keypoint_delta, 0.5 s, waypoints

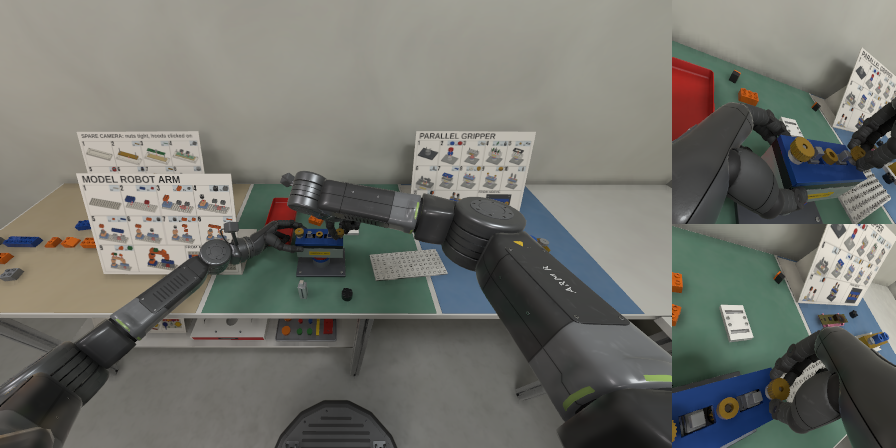R 12 482 450, 0 100 0, 72 0 70, 18, tips 12 28 124, 25 60 126, 6 62 125, -10 40 62, -21 39 56. L -102 518 452, 94 34 -1, -1 0 -100, 53, tips 16 -13 124, 24 -81 125, 7 -81 125, -10 -43 56, -22 -42 51. Base. Head 0 45. Camera 1471, 0 71 70, 100 0 0

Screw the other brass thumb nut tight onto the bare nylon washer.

R500500501530500493470500506t503501500i499494499m500501500r500500504l500500504 L500500500501499515500499485t500485498i499507499m500508498r500500500l501501501 B500500500 E500500
